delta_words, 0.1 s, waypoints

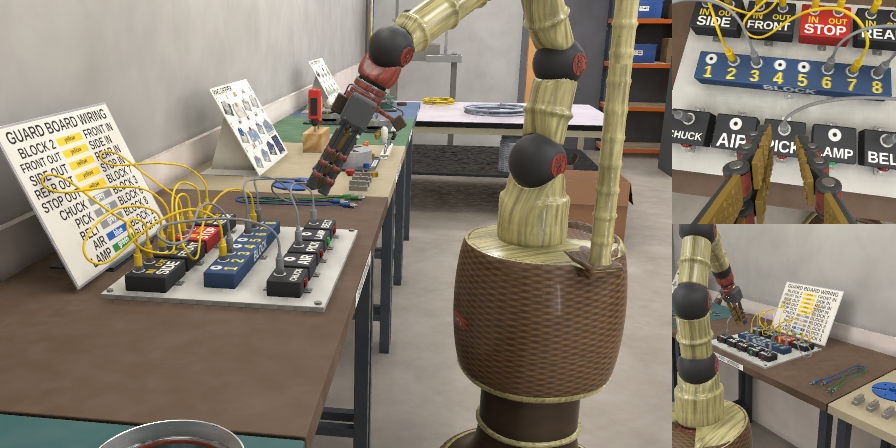R -27 291 1368, -46 89 -1, -1 1 100, 24. Base. Camera 1322, 0 27 96, 100 -1 0

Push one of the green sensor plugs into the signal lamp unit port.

R right 1 down 5 away 67 ccw 2 tipright 8 B500500500
